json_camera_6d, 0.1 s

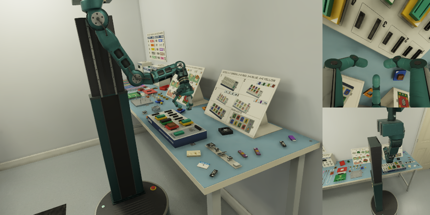R 144 5 1267, 4 92 40, -39 -35 85, 40, tips 0 -30 136, 24 14 136, -24 14 135. Base. Camera 509, -11 -94 -32
{"arm": {"position": [0.144, 0.005, 1.267], "rotation": [-0.918, 0.193, -0.347, -0.395, -0.349, 0.850], "gripper": 0.040, "thumb": [0.000, -0.030, 0.136], "index": [0.024, 0.014, 0.136], "middle": [-0.024, 0.014, 0.135]}, "base": [0.000, 0.000, 0.000]}

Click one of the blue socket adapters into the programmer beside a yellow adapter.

{"arm": {"position": [0.155, -0.006, 1.310], "rotation": [-0.955, 0.175, -0.239, -0.284, -0.311, 0.907], "gripper": 0.041, "thumb": [0.000, -0.029, 0.136], "index": [0.025, 0.014, 0.136], "middle": [-0.025, 0.014, 0.136]}, "base": [0.000, 0.000, 0.000]}
